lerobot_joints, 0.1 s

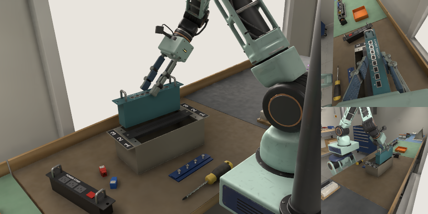R joints -6 36 -37 98 61 86 42, 520 7 221, 7 70 -71, 99 -11 0, 43. Torso joints 394. Base. Camera -281 625 639, 70 -57 -44, -65 -75 -6
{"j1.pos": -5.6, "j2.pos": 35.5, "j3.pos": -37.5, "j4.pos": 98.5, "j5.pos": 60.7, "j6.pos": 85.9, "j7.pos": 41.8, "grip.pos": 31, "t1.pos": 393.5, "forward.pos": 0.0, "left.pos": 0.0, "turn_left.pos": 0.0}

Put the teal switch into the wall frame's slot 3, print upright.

{"j1.pos": -6.5, "j2.pos": 36.1, "j3.pos": -38.9, "j4.pos": 98.7, "j5.pos": 61.2, "j6.pos": 86.2, "j7.pos": 41.1, "grip.pos": 24, "t1.pos": 393.4, "forward.pos": -0.1, "left.pos": 0.2, "turn_left.pos": 0.0}
